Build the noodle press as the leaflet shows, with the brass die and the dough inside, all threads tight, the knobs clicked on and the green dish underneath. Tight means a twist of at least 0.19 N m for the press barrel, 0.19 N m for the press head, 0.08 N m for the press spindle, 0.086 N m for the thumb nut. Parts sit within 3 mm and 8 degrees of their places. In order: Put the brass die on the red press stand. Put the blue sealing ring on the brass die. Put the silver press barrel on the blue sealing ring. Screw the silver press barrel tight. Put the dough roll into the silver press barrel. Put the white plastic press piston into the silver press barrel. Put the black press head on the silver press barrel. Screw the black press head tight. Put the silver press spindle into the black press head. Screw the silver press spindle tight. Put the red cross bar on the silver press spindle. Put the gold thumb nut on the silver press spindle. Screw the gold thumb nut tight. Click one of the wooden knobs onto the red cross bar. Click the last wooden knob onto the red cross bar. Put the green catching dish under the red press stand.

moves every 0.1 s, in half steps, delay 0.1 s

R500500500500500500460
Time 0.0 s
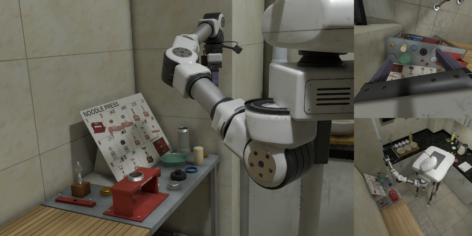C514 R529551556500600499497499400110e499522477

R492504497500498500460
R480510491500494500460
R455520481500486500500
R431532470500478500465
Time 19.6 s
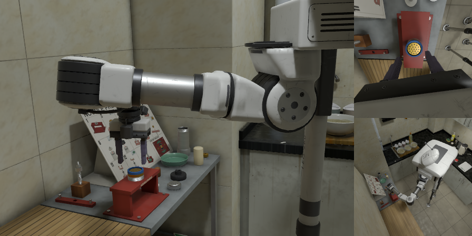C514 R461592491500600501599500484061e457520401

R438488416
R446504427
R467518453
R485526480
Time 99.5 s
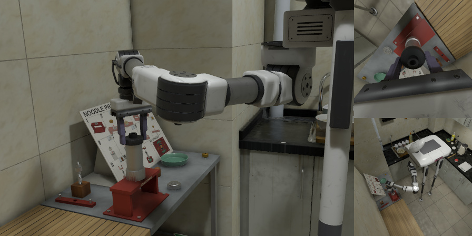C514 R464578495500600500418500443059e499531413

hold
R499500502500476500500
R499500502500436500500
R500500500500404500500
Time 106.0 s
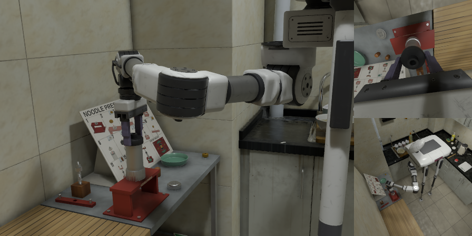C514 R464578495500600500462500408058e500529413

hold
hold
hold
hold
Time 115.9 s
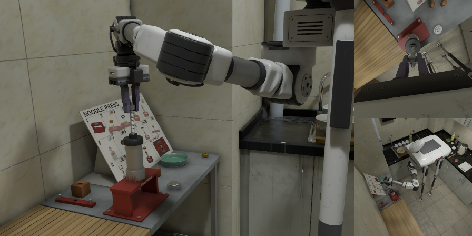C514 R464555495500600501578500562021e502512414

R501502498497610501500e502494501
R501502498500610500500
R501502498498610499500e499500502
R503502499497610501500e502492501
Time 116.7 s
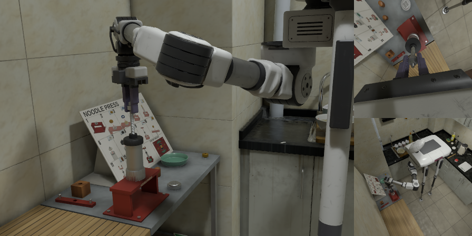C514 R463555495500600500570500428021e502513414

R503502499498608499500e502494501
R503502499500608500500
R501502498497610501500e500498500
R501502498497610501500e500498500
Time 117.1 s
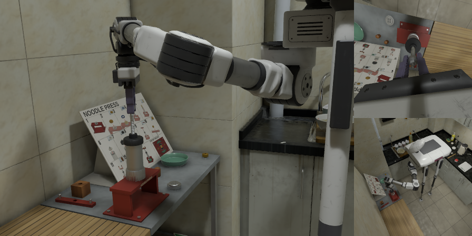C514 R464555495500600500490500400021e502513414

R501502498500608500500
R503502499498602499500
R503502499498566499500
R501500498500526500500
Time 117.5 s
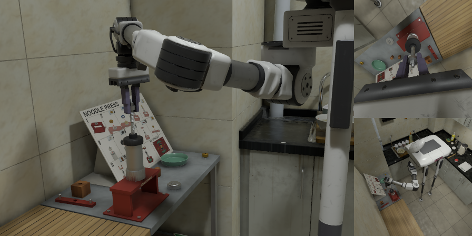C514 R464555495500600500431500428021e501515414

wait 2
R501502498500500500510
R503502499500500500509
Re503492499
hold
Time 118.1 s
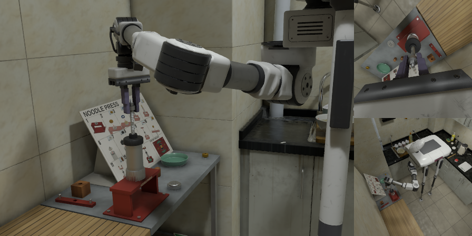C514 R464555495500600500422500437021e500516414

hold
R500500500500498500500
R498498499500492500500
R500498500500454500500
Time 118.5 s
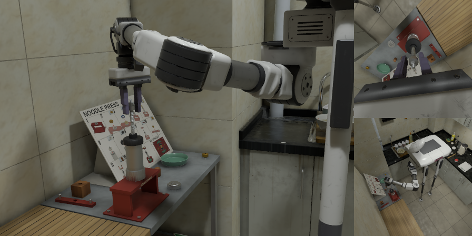C514 R464556495500600500423500436030e501515414

R500500500500414500500
R500500500500392500500
R500500500500390500500
R500500500500388500500
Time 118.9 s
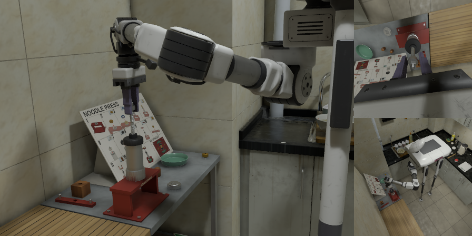C514 R464556495500600500473500404030e502511414

R500500500503388499500
R500500500502388501500
R500500500500388500500e506484502
R500500500501388498500
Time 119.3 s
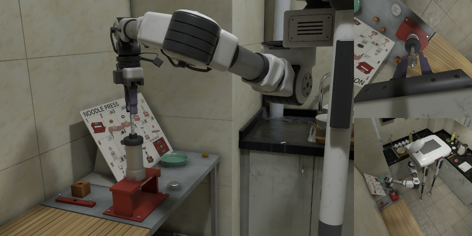C514 R464556495500600500550500413030e505504415

R499500502503390499500e501500498
R500500500502390501500e501500498
R502500501500388500500e496510499
R500500500500388500500e498504499
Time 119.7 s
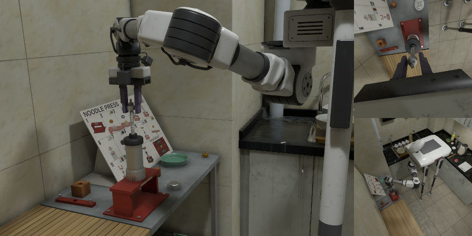C514 R464556495500600500597500475030e505503415

R500500500500388500500e502496501
R498500499500388500500e501500498
R500500500502388501500
R500500500502388501500e498504499
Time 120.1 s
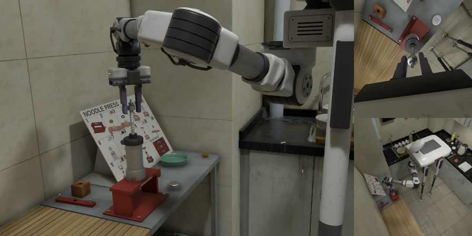C514 R464556495500600500585500553030e505503415

R500500500500388500500e498504499
R500500500501390498500e496512499
R500500500500390500500e502496501
R500500500502388501500e500500500
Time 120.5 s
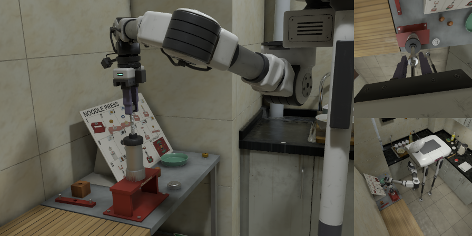C514 R464556495500600500522500598030e505503415

R500500500500388500500e500498500
R500500500500388500500e502496501
R500500500500396500500e498504499
R500500500500432500500
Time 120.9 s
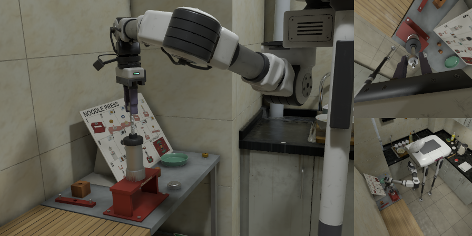C514 R464556495500600500445500583030e505503415

hold
R500500500500496500500
R500500500500500500484
hold
hold
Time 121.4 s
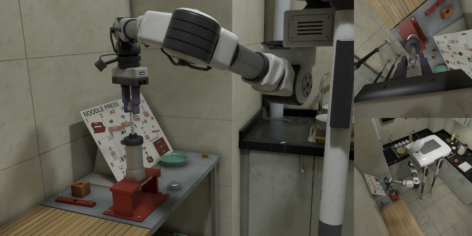C514 R464556495500600500429500570030e505503415

hold
hold
hold
R501500498500508500500
R501500498500546500490
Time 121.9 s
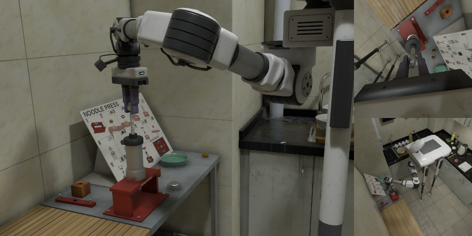C514 R464556495500600500429500570021e505503415

R501500498500586500500e488536497
R501500498500608500500
R501500498500614500500
R501500498500614500500
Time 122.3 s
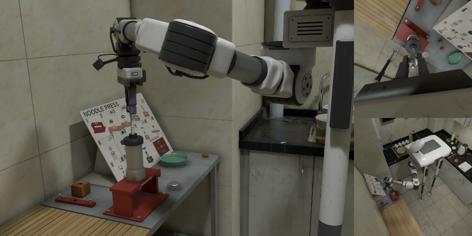C514 R464556495500600500472500596021e503509414

R503500499500614500500e496508502
R501500498498614499500
R501500498498614499500e497506501
R501500498498614499500e502494501
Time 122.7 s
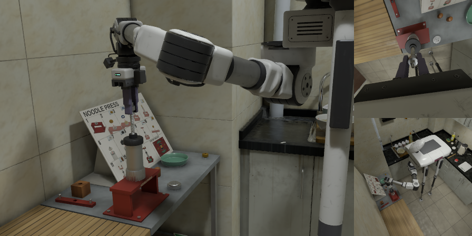C514 R464556495500600500551500586021e502512414

R501500498500614500500
R501500498499612502500e500500500
R501500498497612501500e501496498
R501500498497612501500
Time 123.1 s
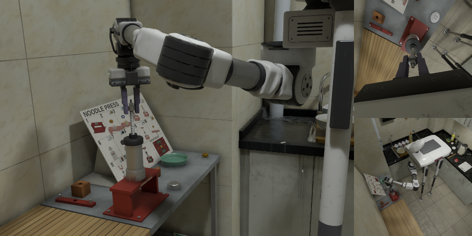C514 R464556495500600500597500522021e502513414

R501500498498614499500e501494503
R501500498500614500500
R503500499500614500500e500502500
R503500499500614500500e502494501
